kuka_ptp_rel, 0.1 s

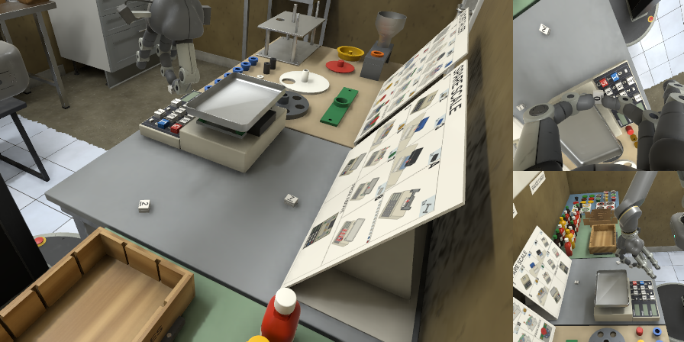R joints -16 23 33 112 -33 65 -114, 397 314 154, -7 -8 -99, -89 46 3, 10, tips 0 -19 158, 30 113 166, 0 15 160, -30 118 163. Torso joints 768. Camera 847 -178 470, -35 69 -63, 86 50 7

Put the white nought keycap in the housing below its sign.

PTP_REL {A1 -0.94, A2 -0.58, A3 1.81, A4 3.22, A5 -0.61, A6 -2.57, A7 -2.29}
GRIP(0.0)
